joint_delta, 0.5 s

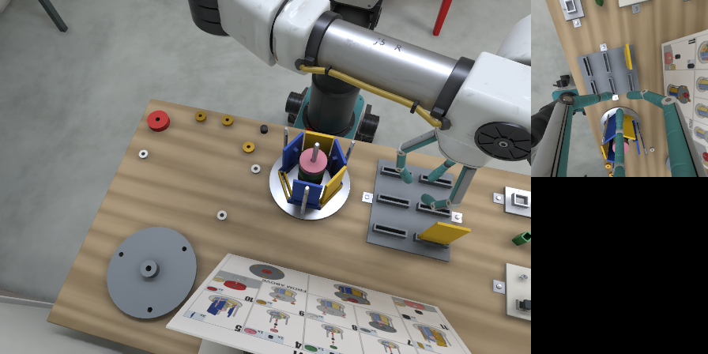R joints 103 -7 -86 69 -84 96 -68, 472 226 175, 0 -1 -100, 82 -58 0, 32, tips 0 -22 200, 20 11 200, -19 11 199. Torso joints 289. Camera 782 75 738, -37 -17 -91, -35 94 -3

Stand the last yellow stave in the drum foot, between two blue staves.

R480359475267486471586501t500500500i501500500m500500500
